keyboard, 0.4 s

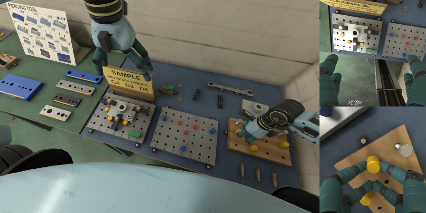R 383 576 177, 0 100 0, 71 0 70, 17, tips 19 -15 130, 19 18 130, -19 6 127, -19 -5 127. L -95 259 261, 0 100 0, 99 0 -15, 112, tips 19 66 131, 19 -66 131, -19 -66 131, -19 66 131. Base. Camera 635, 0 87 49, 100 0 0

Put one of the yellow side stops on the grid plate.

R> a41 r27 s9 q1 l1 x15
